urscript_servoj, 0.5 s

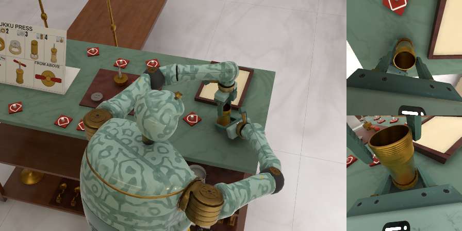R joints 80 17 -89 66 141 -32 118, 617 76 17, 19 88 -44, 98 -21 0, 67. L joints 100 12 -84 62 123 -114 6, 616 78 101, 0 0 -100, 99 15 0, 62. Torso joints 238. Base. Camera -494 -708 1507, 49 48 -73, 68 -74 -3
servoj([1.3895, 0.2940, -1.5564, 1.1448, 2.4561, -0.5644, 2.0660]) # right
rq_move(99) # right
servoj([1.7436, 0.2118, -1.4732, 1.0866, 2.1489, -1.9964, 0.1059]) # left
rq_move(111) # left
set_torso([0.238])
set_base([0.000, 0.000, 0.0000])

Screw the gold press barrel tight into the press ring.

servoj([1.3901, 0.2955, -1.5568, 1.1469, 2.4556, -0.5631, 2.0666]) # right
rq_move(123) # right
servoj([1.7419, 0.2114, -1.4683, 1.0856, 2.1492, -2.0032, 0.1073]) # left
rq_move(144) # left
